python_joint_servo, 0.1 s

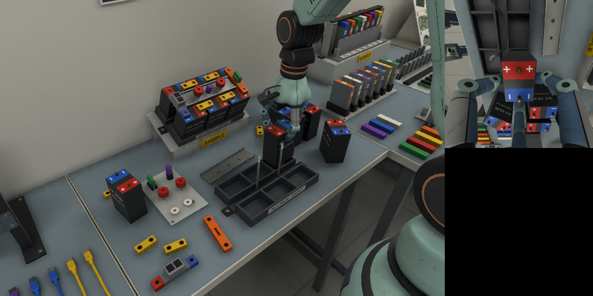R joints 17 14 121 4 38 14, 375 -116 124, 1 1 -100, 83 -56 0, 43, tips 0 -32 145, 28 16 146, -20 13 144. Torso joints 289. Base. Camera -11 444 584, 59 -52 -62, -67 -74 -1
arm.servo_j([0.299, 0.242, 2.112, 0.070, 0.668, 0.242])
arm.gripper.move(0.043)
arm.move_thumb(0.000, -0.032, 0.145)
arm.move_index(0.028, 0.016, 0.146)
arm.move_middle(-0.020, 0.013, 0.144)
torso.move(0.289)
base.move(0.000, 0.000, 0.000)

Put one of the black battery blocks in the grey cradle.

arm.servo_j([0.323, 0.246, 2.109, 0.118, 0.675, 0.196])
arm.gripper.move(0.028)
arm.move_thumb(0.000, 0.005, 0.125)
arm.move_index(-0.012, -0.013, 0.113)
arm.move_middle(0.010, -0.006, 0.122)
